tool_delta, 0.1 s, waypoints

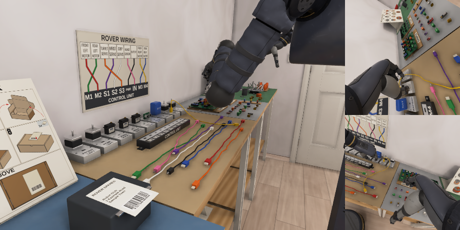R 492 46 1248, -19 94 -28, -84 0 55, 96, tips 15 -12 123, 21 106 124, 4 106 125, -13 107 122, -28 104 102. L 174 151 1137, -43 90 11, -17 4 -98, 15, tips 15 -26 124, 15 -69 126, 6 -43 74, -10 -41 66, -21 -39 59. Base. Camera 335, 0 25 97, 100 -2 0

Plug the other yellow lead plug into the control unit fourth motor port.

R501500501500500501500 L584524491490540470501t500500500i500499500m500500500r500500500l499500500 B500500500
